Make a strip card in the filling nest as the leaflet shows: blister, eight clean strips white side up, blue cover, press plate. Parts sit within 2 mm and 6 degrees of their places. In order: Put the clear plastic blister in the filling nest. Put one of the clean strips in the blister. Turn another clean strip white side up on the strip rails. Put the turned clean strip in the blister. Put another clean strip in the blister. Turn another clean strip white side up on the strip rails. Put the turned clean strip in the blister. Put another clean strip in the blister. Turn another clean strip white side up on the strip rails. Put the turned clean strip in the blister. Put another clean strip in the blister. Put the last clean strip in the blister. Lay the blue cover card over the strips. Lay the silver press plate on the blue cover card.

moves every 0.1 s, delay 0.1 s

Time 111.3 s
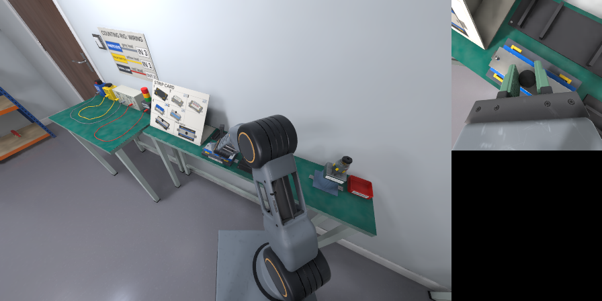C548 R485649395485568571598500521029e517553307

R500500500
hold
hold
hold
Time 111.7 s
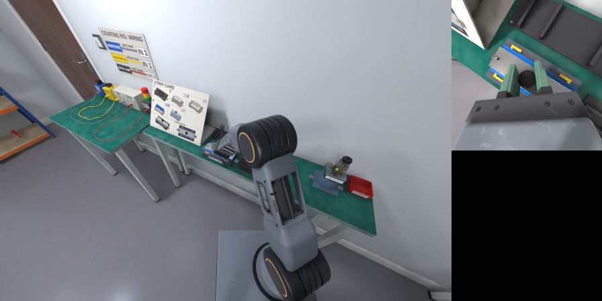C548 R485649395485568571598500521029e517553307

R500500500500500500521
hold
hold
hold
hold
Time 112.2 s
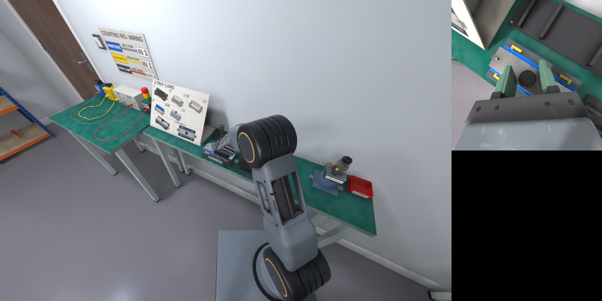C548 R485649395485568571598500521048e517553307

hold
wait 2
R501493500500500500540
R501485500500499500540
R500473500500496500540
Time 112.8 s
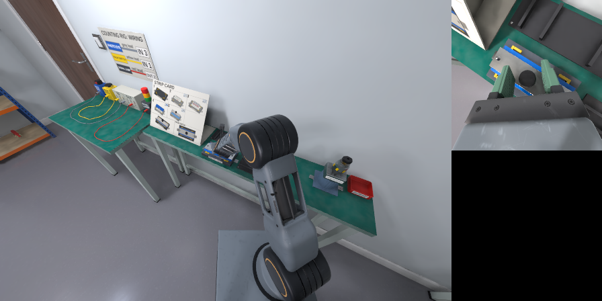C548 R485647395485568571598500521050e517553307

R499468500500492500540
R497470501500489500540
R498480500500490500535
R499490500500494500500
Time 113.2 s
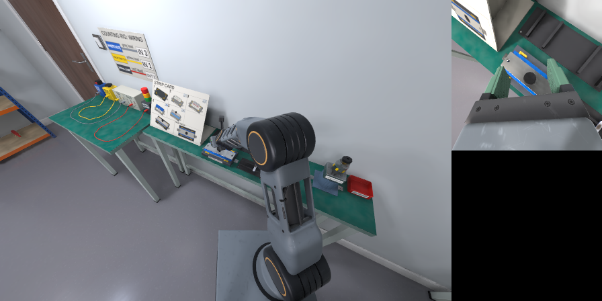C548 R484635395476568569595500532073e521548302

hold
hold
hold
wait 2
R502492496501501500500
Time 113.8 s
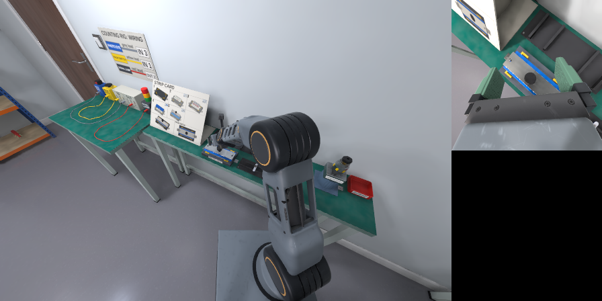C548 R484634395475569568594499535094e522547300

R505484492503502500500
R508476488505502500500
R509475486505502500500
R508478487505501500500
